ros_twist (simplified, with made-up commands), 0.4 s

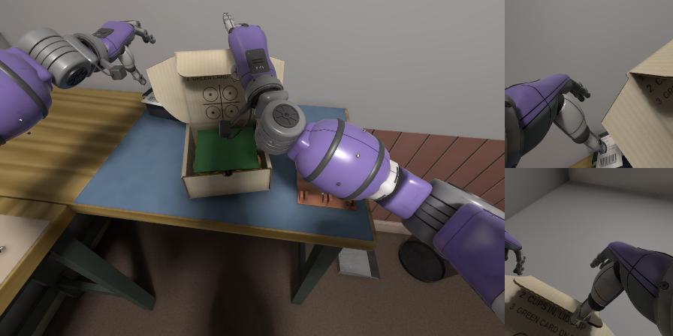R 592 -32 310, 94 20 -27, 26 5 96, 67, tips 16 -10 123, 15 99 126, 6 44 74, -10 40 66. L 704 177 252, 61 -19 -77, -73 23 -64, 90, tips 15 6 124, 23 -99 126, 7 -100 125, -10 -40 66. Base. Camera 100 -11 494, 66 -9 -75, -13 -99 0

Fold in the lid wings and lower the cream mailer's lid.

right_twist: {linear: {x: 0.042, y: -0.180, z: -0.041}, angular: {x: -0.11, y: 0.43, z: 0.08}}
right_gripper: {position: 0.063}
right_thumb: {thumb_x: 0.001, thumb_y: 0.010, thumb_z: 0.002}
right_index: {index_x: 0.000, index_y: 0.000, index_z: 0.000}
right_middle: {middle_x: 0.000, middle_y: 0.000, middle_z: 0.000}
right_ring: {ring_x: 0.000, ring_y: 0.000, ring_z: 0.000}
left_twist: {linear: {x: 0.000, y: -0.001, z: 0.000}, angular: {x: 0.00, y: 0.00, z: 0.02}}
left_gripper: {position: 0.090}
left_thumb: {thumb_x: 0.000, thumb_y: 0.000, thumb_z: 0.000}
left_index: {index_x: 0.000, index_y: 0.000, index_z: 0.000}
left_middle: {middle_x: 0.000, middle_y: 0.000, middle_z: 0.000}
left_ring: {ring_x: 0.000, ring_y: 0.000, ring_z: 0.000}
cmd_vel: {linear: {x: 0.000, y: 0.000}, angular: {z: 0.000}}
